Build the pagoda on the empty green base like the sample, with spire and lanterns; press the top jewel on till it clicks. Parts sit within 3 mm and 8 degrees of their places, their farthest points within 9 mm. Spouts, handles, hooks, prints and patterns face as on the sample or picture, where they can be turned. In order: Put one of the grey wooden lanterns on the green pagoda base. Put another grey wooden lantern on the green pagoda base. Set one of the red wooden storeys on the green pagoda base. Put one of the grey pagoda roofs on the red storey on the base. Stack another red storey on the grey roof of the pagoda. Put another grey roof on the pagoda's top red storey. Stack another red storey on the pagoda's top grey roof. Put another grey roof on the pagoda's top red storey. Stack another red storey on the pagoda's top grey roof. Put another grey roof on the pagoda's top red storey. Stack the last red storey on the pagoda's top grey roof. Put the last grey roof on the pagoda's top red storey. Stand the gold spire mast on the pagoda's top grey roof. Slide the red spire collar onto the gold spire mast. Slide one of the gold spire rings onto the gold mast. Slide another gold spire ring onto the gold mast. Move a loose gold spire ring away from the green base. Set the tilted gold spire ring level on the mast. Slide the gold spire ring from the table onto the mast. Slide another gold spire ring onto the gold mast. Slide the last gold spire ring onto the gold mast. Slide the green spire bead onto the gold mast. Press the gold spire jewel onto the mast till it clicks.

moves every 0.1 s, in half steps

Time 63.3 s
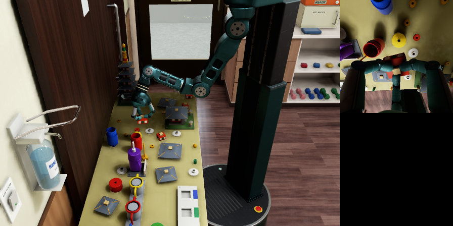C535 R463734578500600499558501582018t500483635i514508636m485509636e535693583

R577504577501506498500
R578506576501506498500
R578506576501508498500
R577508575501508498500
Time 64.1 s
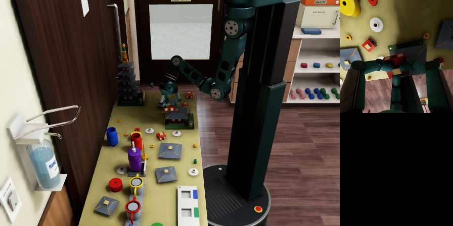C535 R497738610500600500567500575018t500483635i514508636m485509636e559699586

R563518562501510498500
R545518543501510498500
R526516525501508498500
R512510511i478487479m522487479
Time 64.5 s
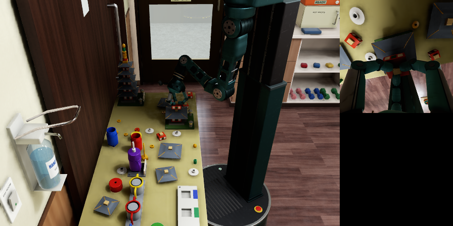C535 R506741618500600500571500570018t500483635i514508636m485509636e563700585

hold
hold
hold
R498506499501500498500
R496514499502500497500
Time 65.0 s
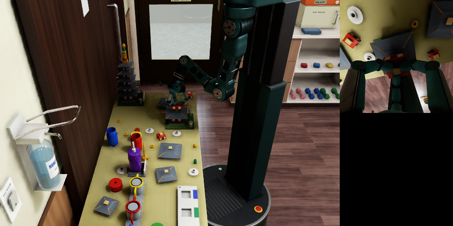C535 R506742619501600501571499570018t500483635i514508636m485509636e563700585

R497516498
R498516499
R500514500
R500514500
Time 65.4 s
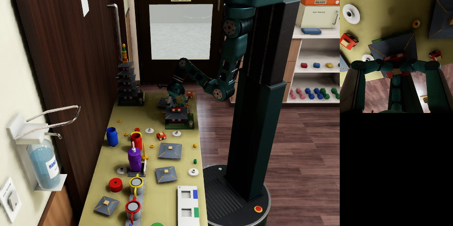C535 R505745619502600501571498570018t500483635i514508636m485509636e563700585

R500516500
R500516500
R500516500
R500514500
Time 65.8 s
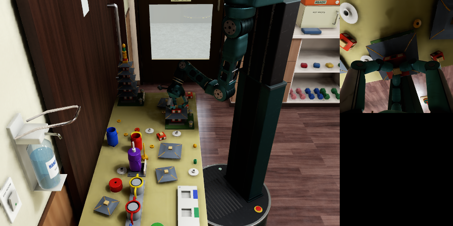C535 R505748619502600501571498570018t500483635i514508636m485509636e563700584

R500510500
hold
hold
R500504500t500507496i488493491m513492491
R500496500t500500501i499500500m501500500
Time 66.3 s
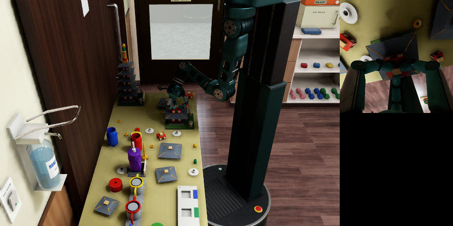C535 R506748619502600501571498570018t500483635i514508636m485509636e563700584

Rt500499500i501500500m499500500
R500494500t500498500i501501500m498501500
R500484500t500498499i502501499
R499474494502498501500t500497499i503501499m498501499
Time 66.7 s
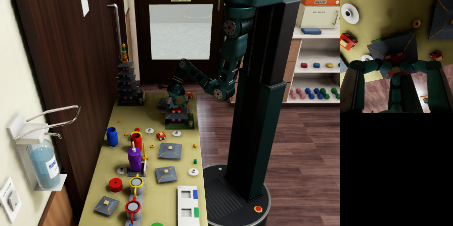C535 R505746618502600501571498570022t500481635i516509636m483510636e563700585

R497466478500492500500t500495500i505503500m496502500
R494462458500488500500t500496501
R490466433500486500500
R490472413498484499500t500499501m498501500
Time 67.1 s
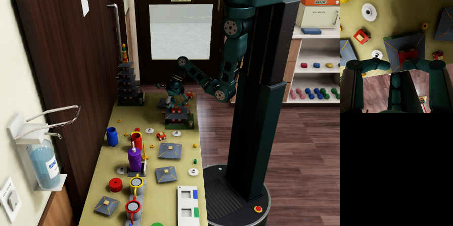C535 R504738607501600502564498576030t500476636i520512636m480512636e564700582

R490480403497482500500
R488490399497480500500
R487504400497478500500
R487518403499480502500i501500500
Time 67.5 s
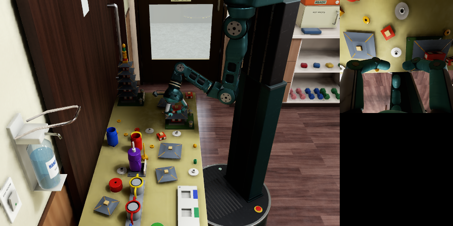C535 R502737588501600502554498584032t500476636i520512636m479512636e568700579

R489530404499482502500
R489536404497484500500
R489540407497488500500
R488546412497490500500
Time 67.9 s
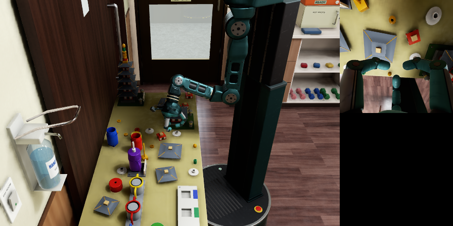C535 R499744568501600502543498590032t500476636i521512636m479512636e571700578

R490548420496490502500
R490544433498490503500
R493538455499492502500
R497528478497494500500
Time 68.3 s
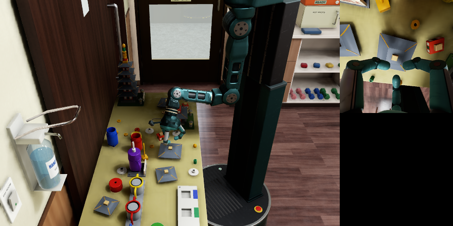C535 R498754553501600501536499593032t500476636i521512636m479512636e569700578

R499516492
hold
hold
hold
R499512502
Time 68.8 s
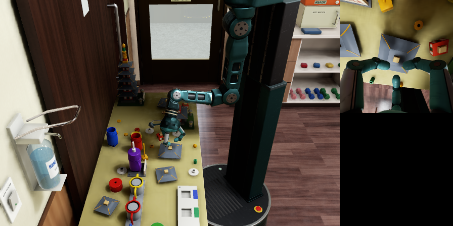C535 R497755552500600500535500593032t500476636i521512636m479512636e569700578

R497524500502500501500
R498532499
R500536500t500503500i498499500m502499500
R500534500t500505500i496498500m504498500
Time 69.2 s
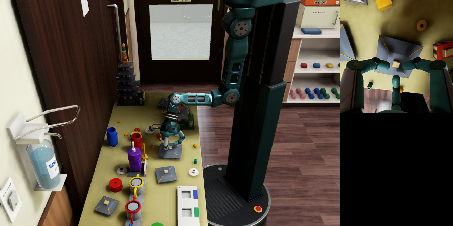C535 R497762552500600501535499594032t500476636i521512636m479512636e569700578

R500528500
R500520500t500504500i496498500m504498500
R500514500t500503500i496498500m504498500
Rt500503500i496498500m504498500
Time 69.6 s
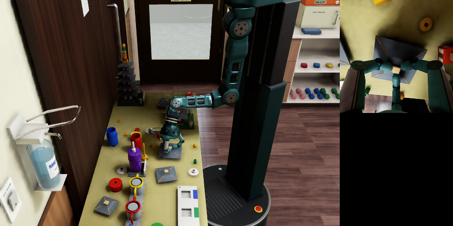C535 R497766552500600501535500593021t500482637i517510636m483510636e568700578

Rt500501500i501500500m504498500
Rt500498500m502499500
Rt500506496i491495494m508495494
Rt500512491i482490486m515491487
Rm515491487
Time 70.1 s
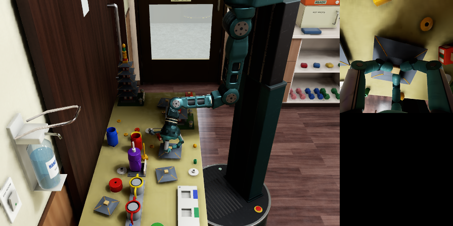C535 R497767552500600500535500593018t500483636i516509636m486508636e568700578

R499488502500502500500t500512492i483490488
R500476503500508500500
R500462513500516500500
R504450525500526500500
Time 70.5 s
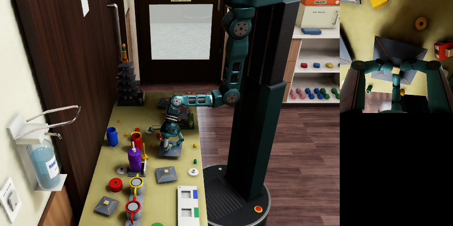C535 R497762553500600500541500591017t500483636i516509636m487508636e570700579

R505440536500534500500t500514490i481489485m517490486
R505436546500536500500t500515488i479488482m519489483
R506436552500538500500t500517487i477487480m521488481
R508440556501540498500
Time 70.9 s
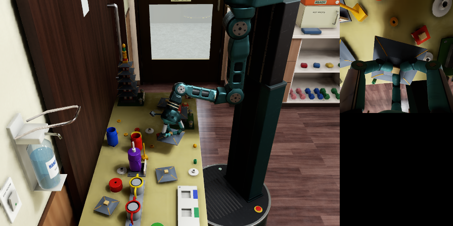C535 R498748563500600500564501577017t500483636i516509636m487508636e575700579

R507442558501540498500
R507444560501538498500
R508448563503538500500
R508450566502538501500
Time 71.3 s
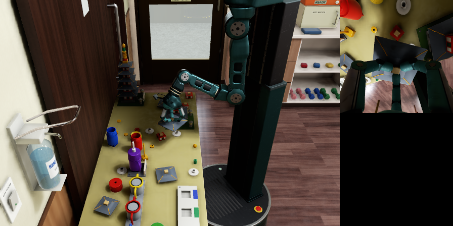C535 R500736576500600500583500555017t500483636i516509636m487508636e577700578

R508454566500538500500
R510460567501538498500
R509466569501538498500
R509472572501540498500
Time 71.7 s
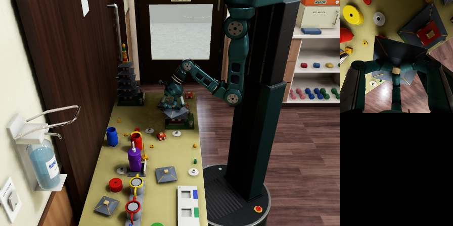C535 R502727591500600500596500529017t500483636i516509636m487508636e574700577

R509482574503540500500
R509492574503538500500
R509506574500538500500
R508520573500538500500
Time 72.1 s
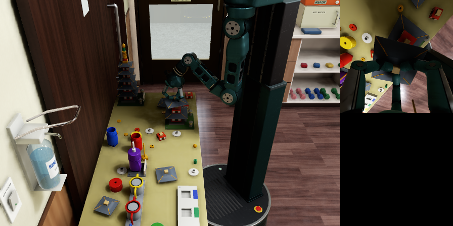C535 R504726607500600500600500500017t500483636i516509636m487508636e571700577

R508534563501536498500
R507542550503532500500
R505538531503524500500
R503526512502514501500
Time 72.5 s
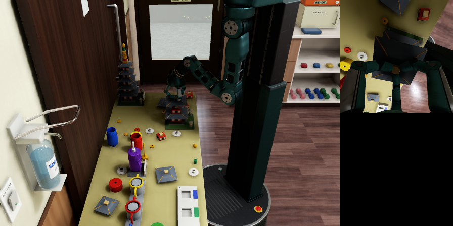C535 R506734618501600500597499476017t500483636i516509636m487508636e571700577

R502512504502508501500
hold
hold
R500506500502500501500
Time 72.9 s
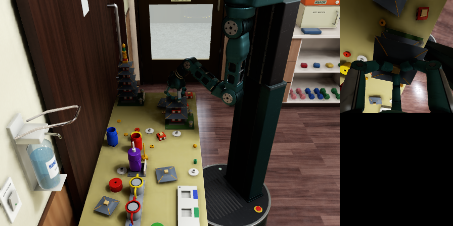C535 R506735619500600500596500473017t500483636i516509636m487508636e572700576

R501514498500502503500
R501516498
R501516498
R500514500
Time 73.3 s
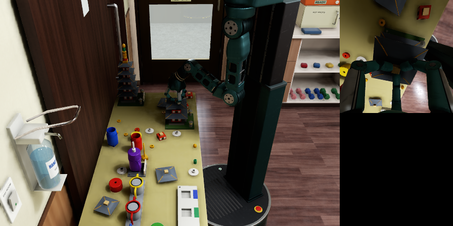C535 R506738618499600500596501472017t500483636i516509636m487508636e574700575

R500514500
R500516500
R500516500
R500516500
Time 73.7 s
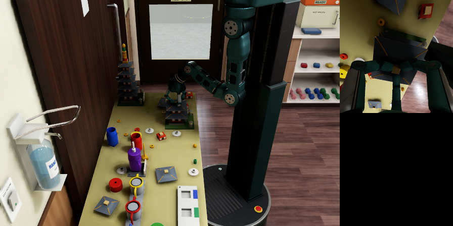C535 R506741619499600500596501472017t500483636i516509636m487508636e575700575

R500514500
hold
hold
R500504500t500509494i487493492m511493492
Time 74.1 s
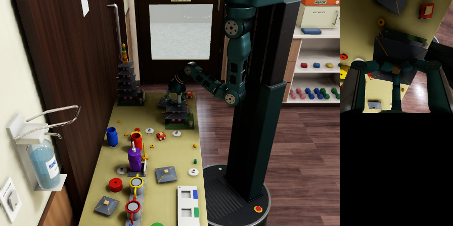C535 R506742618498600501596502472017t500483636i516509636m487508636e575700574

R500496500t500499500i499500500m501500500
Ri501500500m499500500
R500494500t500498500i501501500m498501500
R500482500t500498500i502501500
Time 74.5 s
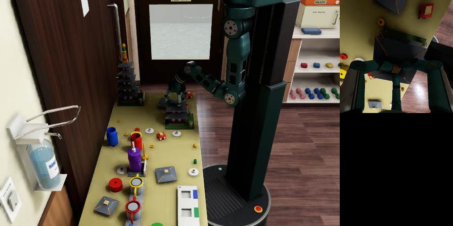C535 R506741618499600500596501472020t500481636i517510637m486508636e575700575

R502470504t500497500i502501500m497501500
R508464523t500495500i504502500m494503500
R514460545500498500500
R522468571500496500500
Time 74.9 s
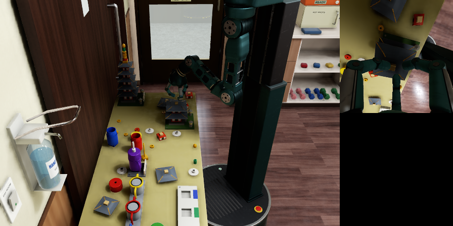C535 R508733625498600501596502473030t500476636i520512636m480511636e571700577

R526480592501494498500
R529496601500494497500
R529512601
R529528599
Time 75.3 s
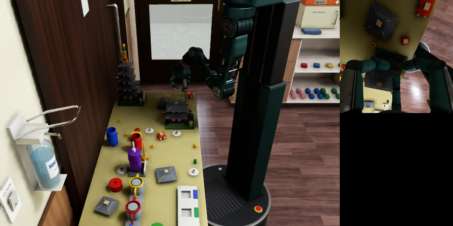C535 R515733647499600500597501476031t500476636i521512636m480512636e564700588

R527538598501498498500
R528542593
R529544591
R530546594502498501500
